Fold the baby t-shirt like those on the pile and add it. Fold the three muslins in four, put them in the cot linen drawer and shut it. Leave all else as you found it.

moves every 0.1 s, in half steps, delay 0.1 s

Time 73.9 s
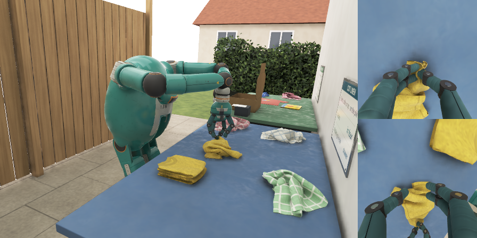C515 R546585508500600500400500507035t500473645i512525647m488525647e478529478 L555604564500600500596500529000t500507646i512496648m488494645e565520634

R496534520500478500500 L516494532502520499500
R497530517500482500500 L513496527500516500500
R498520510500488500500 L508500521501510502500
R498510505500494500500e501496502 L505500511
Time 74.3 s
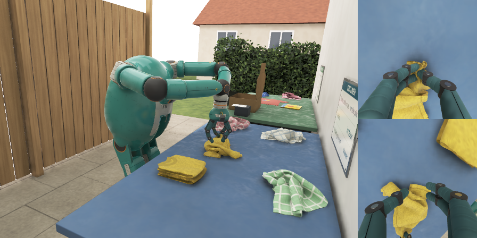C515 R545592512500600500400500492035t500473645i512525647m488525647e478532479 L558603571500600500599500516000t500507646i512496648m488494645e566519640

L502500504500502500500
hold
L500502500
hold
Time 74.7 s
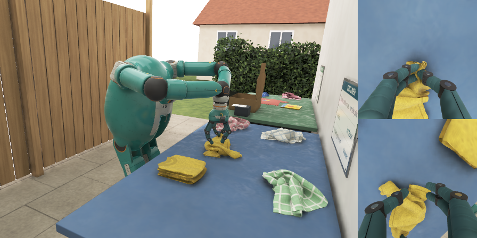C515 R545593512500600500400500491035t500473645i512525647m488525647e478531479 L558603572500600500599500514000t500507646i512496648m488494645e566519641

hold
hold
R499506507500508500500
R497514517500516500500
R496522527500522500500
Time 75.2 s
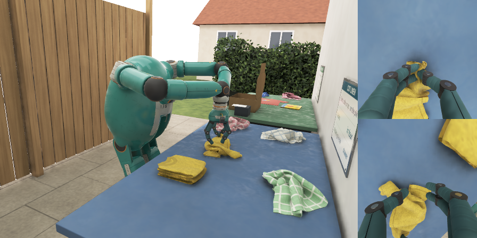C515 R545593513500600500400500493035t500473645i512525647m488525647e478531479 L558603571500600500599500514000t500507646i512496648m488494645e566519641

R494526532500528500500
R494528532500532500500
R496528527500534500500
R496526520500532500500
